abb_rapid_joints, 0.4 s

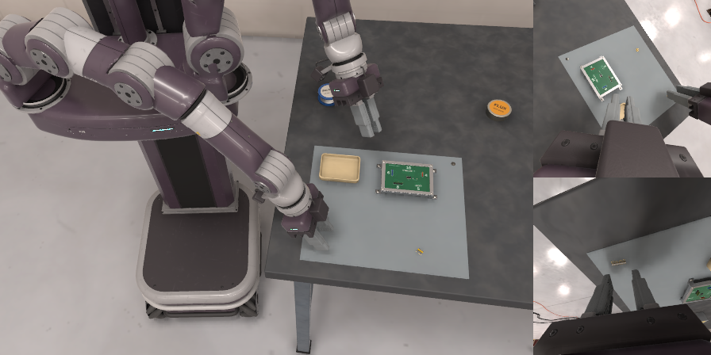R joints -64 66 18 47 11 24 -19, 318 389 38, 12 42 -90, -96 27 0, 34. L joints 100 3 41 123 -85 -35 30, 134 493 154, 52 32 -79, 63 -77 10, 12. Torso joints 720. Camera 809 336 999, -55 -6 -83, 0 100 -6
T_ROB_R: MoveAbsJ [-64.4,65.6,18.1,46.8,10.5,24.1,-18.9], vmax, fine, tool0;
T_ROB_R: g_MoveTo 33.8;
T_ROB_L: MoveAbsJ [100.2,2.7,41.4,123.4,-85.4,-34.6,30.3], vmax, fine, tool0;
T_ROB_L: g_MoveTo 12.0;
Set_torso [719.7];

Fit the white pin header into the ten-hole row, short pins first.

T_ROB_R: MoveAbsJ [-64.3,68.4,17.8,45.2,10.0,23.2,-17.8], vmax, fine, tool0;
T_ROB_R: g_MoveTo 33.9;
